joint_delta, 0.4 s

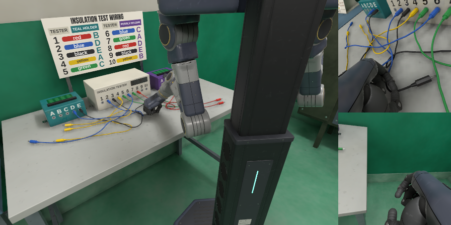R joints 67 29 -32 99 55 -97 -12, 442 -339 154, -4 40 -91, 100 9 0, 12, tips 17 28 106, 17 66 108, 6 43 74, -10 40 66, -21 39 59. L joints 29 -18 -23 112 -44 -84 92, 321 327 1, 21 3 -98, 11 -99 0, 0, tips 18 -39 107, 19 -51 109, 6 -44 63, -10 -41 57, -22 -41 51. Torso joints 662. Base. Camera -598 273 532, 87 -3 -50, -6 -100 -3

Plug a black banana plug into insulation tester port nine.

R499500500499500501500501i500500500m500500499r500500500l500500500 L486439499532474514522500t501489493i502511492m500498499r499497498l500500499 B500500500
